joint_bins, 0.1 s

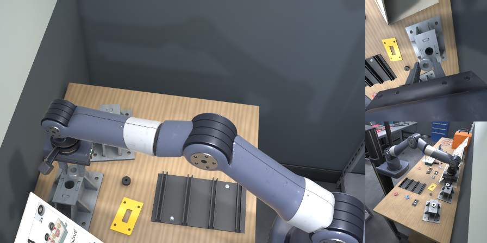R joints 9 64 31 0 85 83, 698 -100 959, -1 1 -100, 100 -4 -1, 33. Torso joints 504. Base. Camera 413 516 2092, 2 -58 -81, -99 -11 6

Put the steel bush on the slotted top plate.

127 131 126 128 127 129 1 128 128 128 128
